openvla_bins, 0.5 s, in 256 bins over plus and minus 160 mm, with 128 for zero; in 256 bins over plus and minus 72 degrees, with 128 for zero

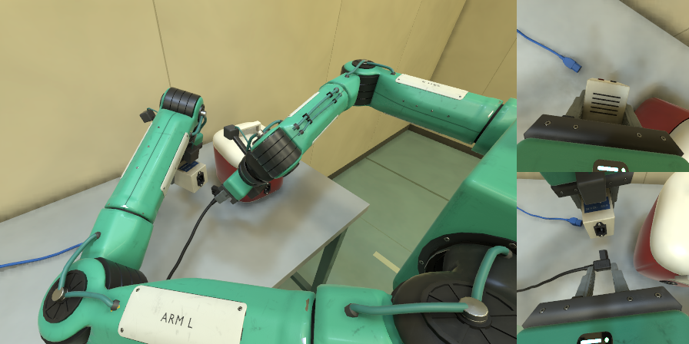R -80 51 608, -54 41 73, 50 -54 67, 31. L -213 1 680, -25 66 70, 51 -53 68, 56. Camera 555, 2 -77 -63

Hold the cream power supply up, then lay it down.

119 120 129 128 127 129 0 128 128 128 128 128 128 106
